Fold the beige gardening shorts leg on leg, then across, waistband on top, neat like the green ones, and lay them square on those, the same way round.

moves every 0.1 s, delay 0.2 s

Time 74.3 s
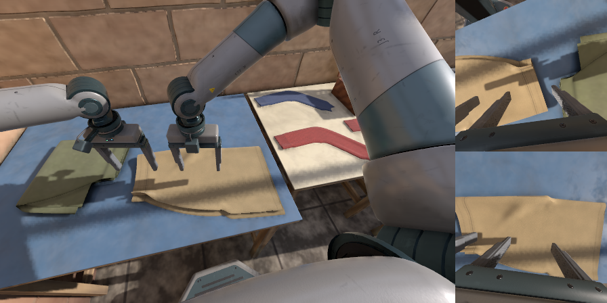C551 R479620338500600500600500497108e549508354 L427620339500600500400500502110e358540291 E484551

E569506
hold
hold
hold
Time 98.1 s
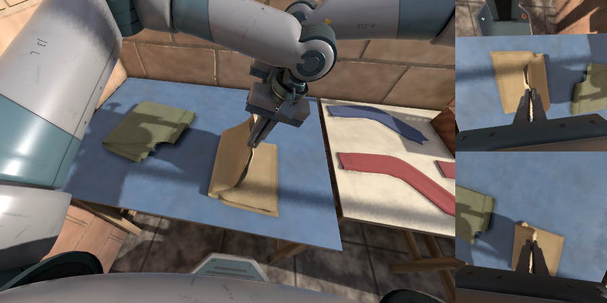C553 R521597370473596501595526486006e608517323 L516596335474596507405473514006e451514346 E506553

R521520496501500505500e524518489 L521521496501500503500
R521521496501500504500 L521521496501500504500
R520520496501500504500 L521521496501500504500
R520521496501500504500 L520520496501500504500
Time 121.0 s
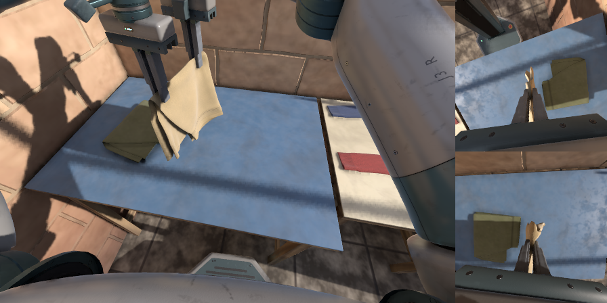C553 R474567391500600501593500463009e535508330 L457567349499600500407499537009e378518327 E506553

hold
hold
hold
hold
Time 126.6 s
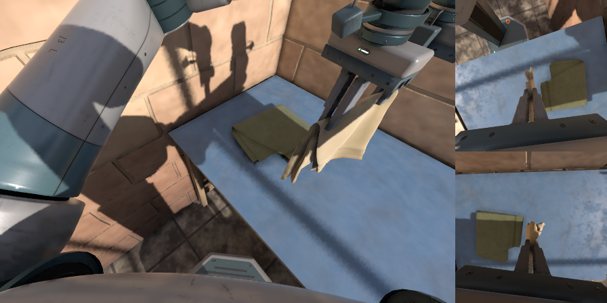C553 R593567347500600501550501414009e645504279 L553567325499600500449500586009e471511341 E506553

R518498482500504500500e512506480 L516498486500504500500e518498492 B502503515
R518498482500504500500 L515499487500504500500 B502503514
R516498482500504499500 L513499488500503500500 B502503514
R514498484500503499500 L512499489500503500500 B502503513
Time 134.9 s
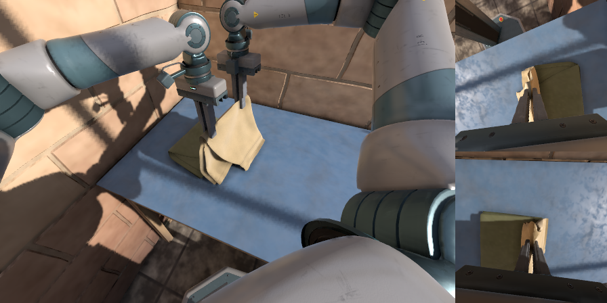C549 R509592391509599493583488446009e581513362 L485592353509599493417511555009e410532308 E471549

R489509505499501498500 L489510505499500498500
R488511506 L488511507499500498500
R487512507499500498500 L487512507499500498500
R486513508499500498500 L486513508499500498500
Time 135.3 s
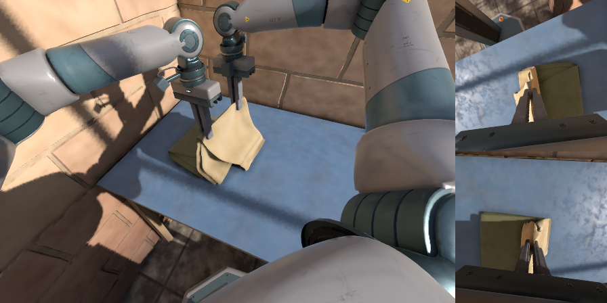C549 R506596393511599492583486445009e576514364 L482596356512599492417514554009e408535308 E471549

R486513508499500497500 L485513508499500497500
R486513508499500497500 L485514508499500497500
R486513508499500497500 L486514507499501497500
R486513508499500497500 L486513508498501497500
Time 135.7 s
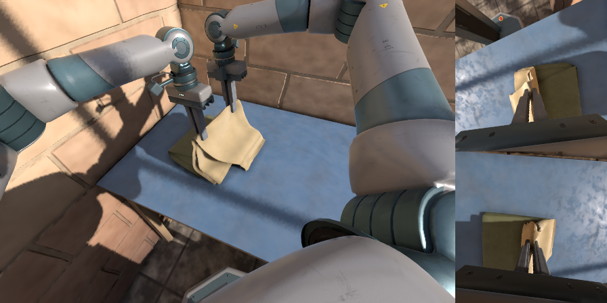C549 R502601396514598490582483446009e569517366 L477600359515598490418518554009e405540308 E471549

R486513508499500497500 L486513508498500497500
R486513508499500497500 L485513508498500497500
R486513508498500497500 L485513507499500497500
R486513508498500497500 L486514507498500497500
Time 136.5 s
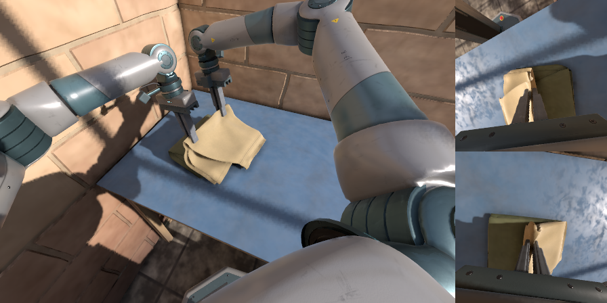C549 R492611402521597485581474447009e551524370 L468610365522596485420526553009e402549306 E471549

R486514508499500496500 L486513507499500497500
R486514508499500496500 L486514507499500497500e503508502
R486513508499500496500 L486514508498500497500
R486513508498500497500 L486513508498500496500
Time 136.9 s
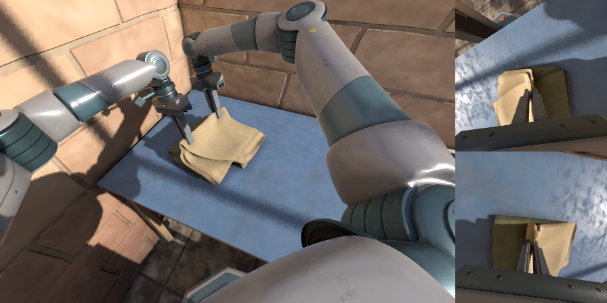C549 R488616405525595483579470447009e541529371 L463616368525595483421530553009e402553306 E471549

R486512508498500497500 L487513507498500496500
R487512507499500497500 L487512507499500497500
R487511506499500497500 L487511506499500498500
R489509506 L488509506499500498500
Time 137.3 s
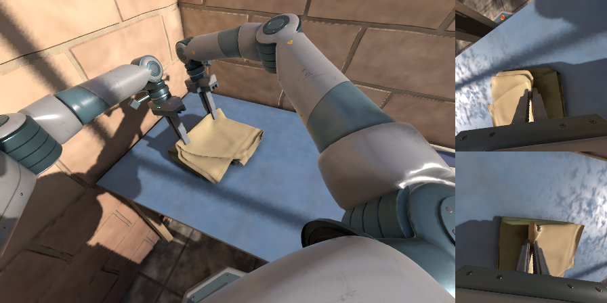C549 R483620409529594480578465448009e530534370 L458620371530594480422535552009e403555306 E471549

R490507505 L489508505
R491505504 L491506504
R492504503 L492504503
R493503502 L493503502
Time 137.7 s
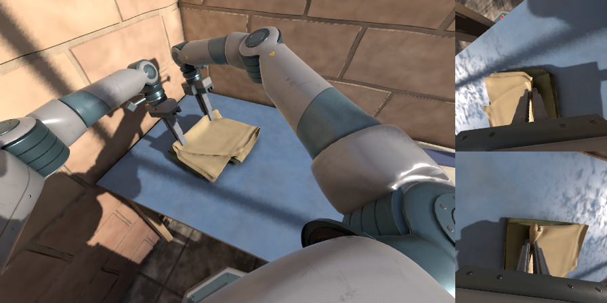C549 R479624411531593479577463449009e521540368 L455623374532593479423538551009e405558307 E471549

R495502502 L495502502
hold
R498500500 L498500500
L499499499
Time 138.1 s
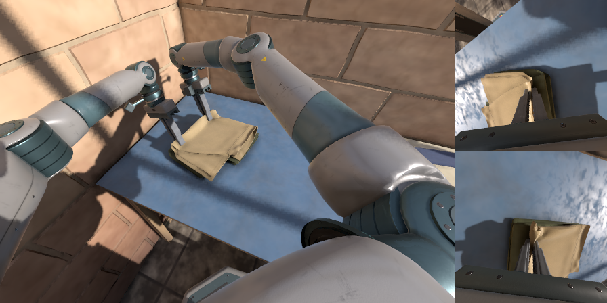C549 R477625413531593479577463449009e516543367 L452625375532593479423538551009e406559307 E471549

hold
hold
R498500499 L499499499
R497501500501499500500 L498500499
R496501500
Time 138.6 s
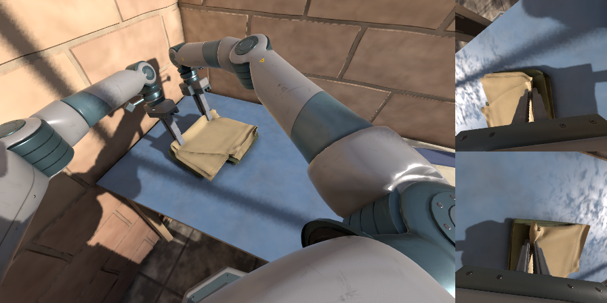C549 R477625413531593479577463449009e515543367 L452625376531593479423538551009e406559308 E471549

R497501500500499500511 L498501499500499500511
R500500499 L500499498
R503499497500500500520 L503498496500500500515
R506496494 L506496494
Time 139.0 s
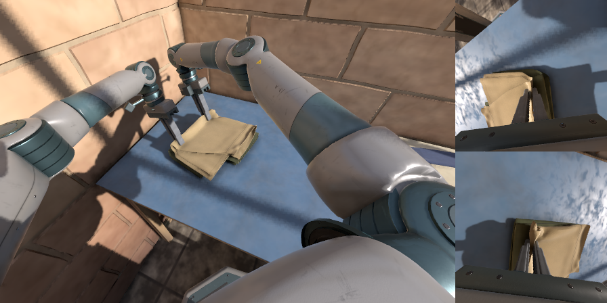C549 R476625413531593480578463449009e513544366 L452625376531593479423538551009e406559308 E471549

R508494493500500500512 L507495493500500500512
R508494493501500501500 L507494493501500501500
R506494495501500502500 L506495495501500502500
R502495497504500505500e519488505 L501495498503500505500
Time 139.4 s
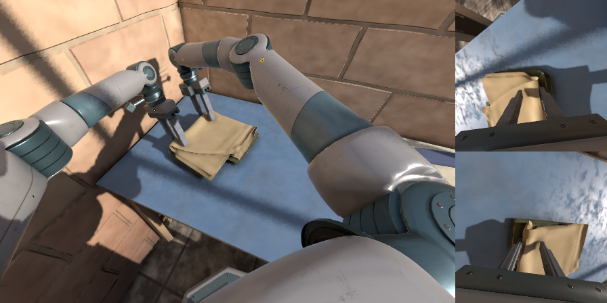C549 R477625412532593479578462450046e516543367 L453625375531593479423538551046e406559307 E471549

R498496500506500509500e524486506 L495496502506500509500
R494496503507500511500e526485504 L491496505508500511500
R490497504507501513500e525490504 L488497506508500512500
R487497506508501513500e522494504 L487497507508500512500
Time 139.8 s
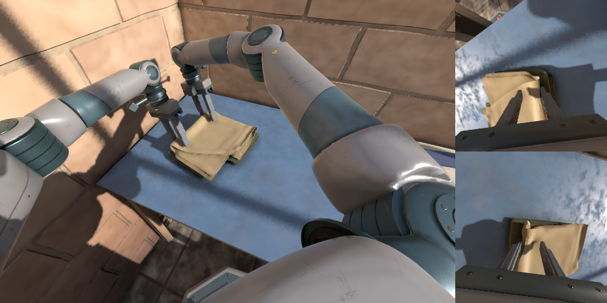C549 R478624412527595483580468448046e524538369 L454624374526595482421532552046e404557307 E471549

R486497507508500513500 L486498507508500512500
R487498507507500511500 L487498507508500511500
R487499507507500510500 L487499507507500510500
R488500507506500509500 L487500507506500508500
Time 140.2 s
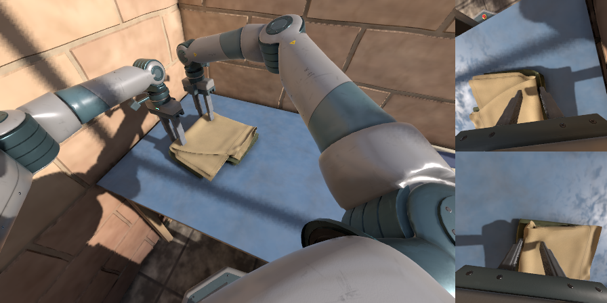C549 R474624414512599492583485446046e533534371 L450624377512599492417515554046e403553306 E471549

R488500506504500507500 L488501506504500507500
R490501505 L490502505
R491503504501500502500 L492503504
R494504502 L494504502
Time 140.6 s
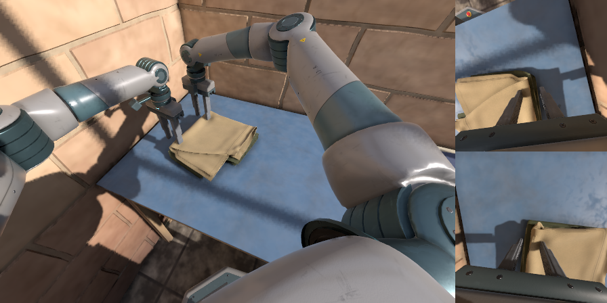C549 R470624417502600499584498445046e537534371 L445624380502600499416502555046e402551306 E471549

R496505501 L496504501
R498504500 L498504499
R499504499 L499504499
hold
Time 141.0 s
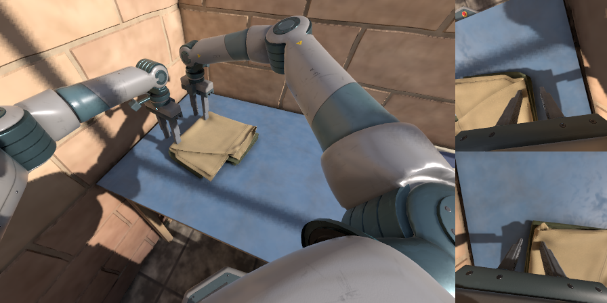C549 R468625419500600499584499445047e536536371 L443625381500600499416500555046e403551307 E471549

L500500499
R500494498 L500494499
R500487498 L500487498
R500476498 L500476498e501485501
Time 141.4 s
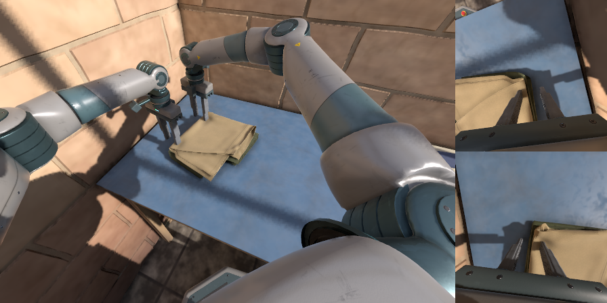C549 R468627419500600499584499445047e535536371 L443627381500600499416500555046e403552307 E471549

R501468498 L501468497
R504463496 L503463496
R507461494 L506461494
R510464492 L510464492
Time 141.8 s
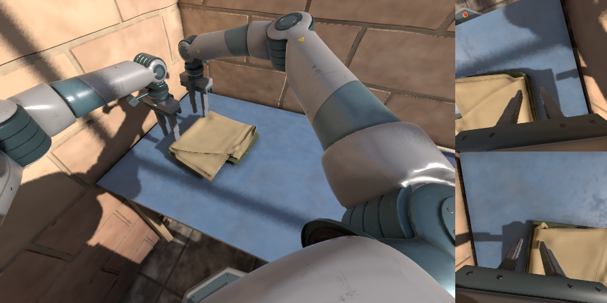C549 R468620418500600499584500446046e536532371 L443620381500600499416500555046e402547306 E471549

R512469490 L512470490
R509480492 L510481492
L505490495
hold
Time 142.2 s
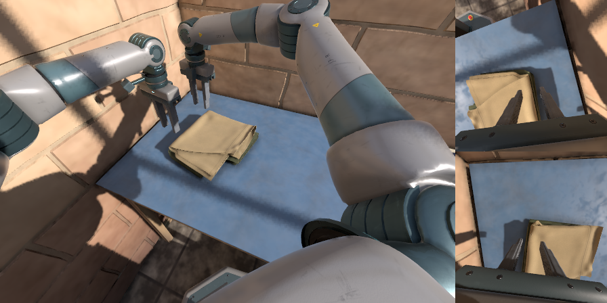C549 R471608417500600500584500445046e541525370 L446608379500600500416500555046e402540306 E471549

hold
R503498497500500500497 L503499497500500500497
R507498495 L508498496501500500493
R513497493500500500496e510496500 L514498495
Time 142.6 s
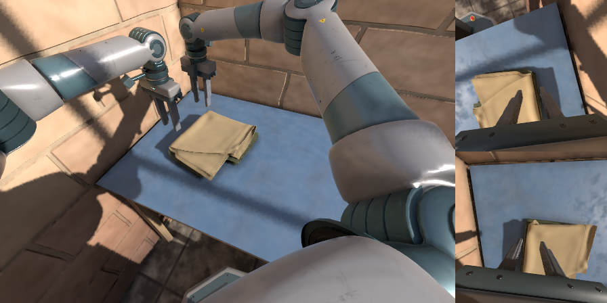C549 R472606416500600500584500445046e543524370 L447605379500600499416500555046e402539306 E471549

R517498492500500500492 L518498495501500500496
R521498490 L523498494
R524498489500500500495 L527499492500500499495
R528498487 L531498491
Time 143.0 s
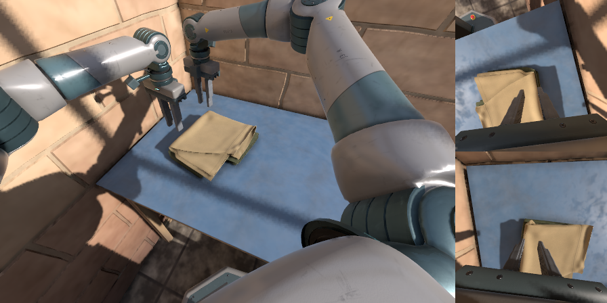C549 R476606414500600500584500445035e547523370 L451606378500600500416500555035e404539307 E471549

R531498486499500500495 L534499491501500499495e516500506
R533498486 L536499491e517498505
R533498486499500501495 L536499491501500499495
R532499485 L536500490
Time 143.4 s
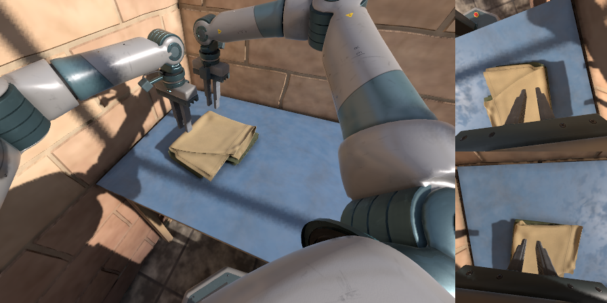C549 R485606411500600500584500445025e558521369 L462606375501600500416500555025e408540308 E471549

R532500485499500500495 L536500491501500499495
R532501486499500500500 L536501490
R532502486499500500495 L536502490501500500495
R533503486 L536503490
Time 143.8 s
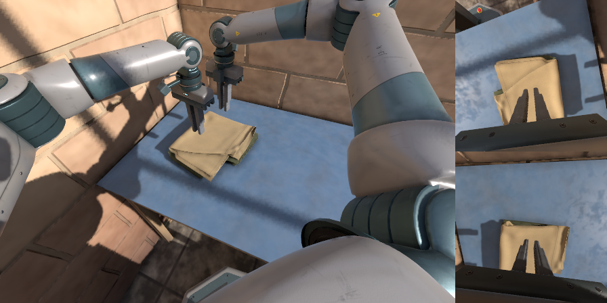C549 R495606407499600499584500445015e570521367 L472606373501600501416500555015e414539310 E471549

R533505486 L535504491501500499500
R532506486499500500500 L535506491
R530509486 L534508491
R529512487 L533511491e526506505
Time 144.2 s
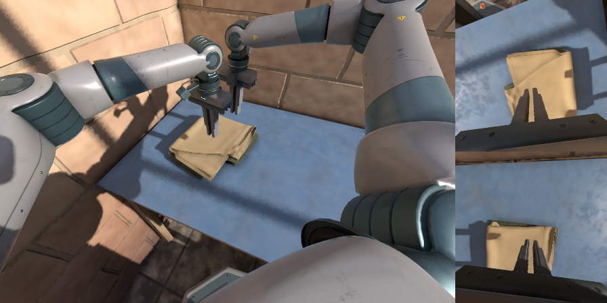C549 R507608402499600498584500445010e582522364 L486607370501600502416500555010e421540312 E471549

R528516488 L531515491
R524521489 L528520492
R520525490 L524525492
R515527493 L517528494
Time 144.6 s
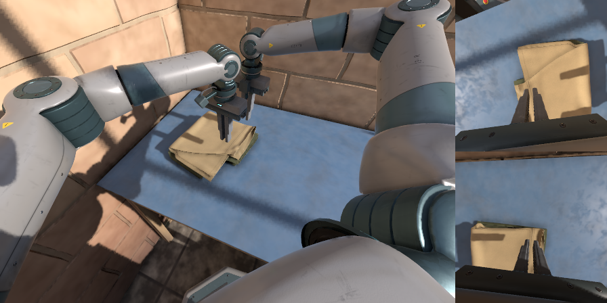C549 R516611399498600498584500445010e592525361 L496611368502600503416500555010e429542314 E471549

R510527495e503510500 L512529495
R506525497 L507526496
R503521497 L504523497
R501516498 L501517498
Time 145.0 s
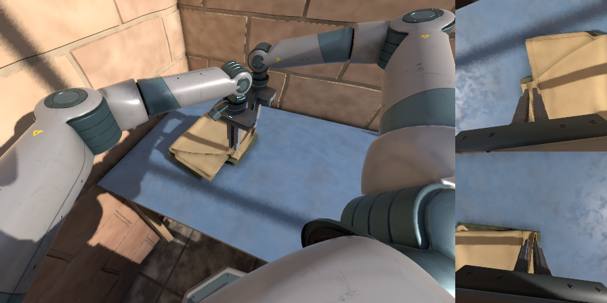C549 R523621396498600497584500445010e596530360 L504621366502600503416500555010e434548315 E471549

R501512498 L501513498e504508500
R501507498 L500507499e503503500
hold
hold
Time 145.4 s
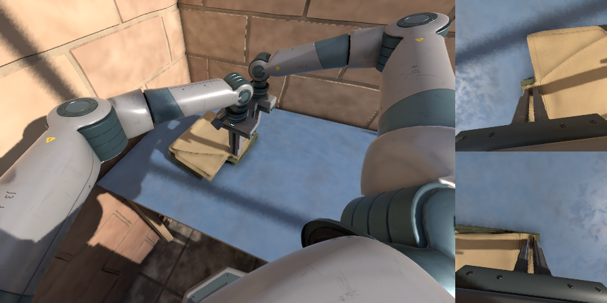C549 R524627396499600497584500446011e596531360 L506627365502600503416500555010e435552315 E471549

R500502499
hold
hold
hold
hold
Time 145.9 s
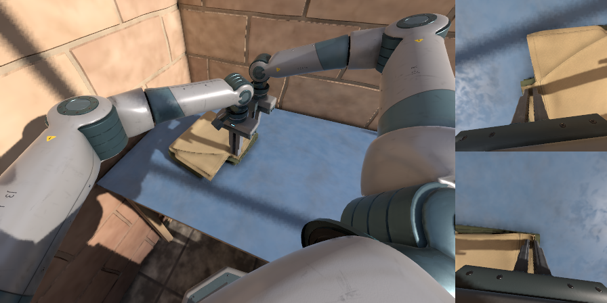C549 R524627396498600498584500445011e597532361 L506627366502600503416500555010e435551315 E471549

R501501499 L500502498
R501500499 L500501498
hold
L500500499
hold
hold
R500500498
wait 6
